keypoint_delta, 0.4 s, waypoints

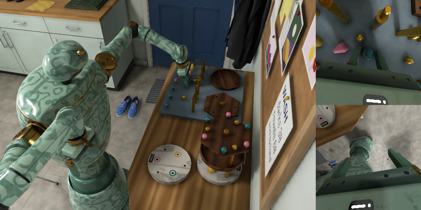R -291 771 503, 0 100 0, -41 0 -91, 110. L 127 983 1148, 25 97 -6, -27 1 -96, 42. Base. Camera 1016, -4 71 70, 100 5 0

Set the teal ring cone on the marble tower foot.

L499500500512499539490500462 B500500500
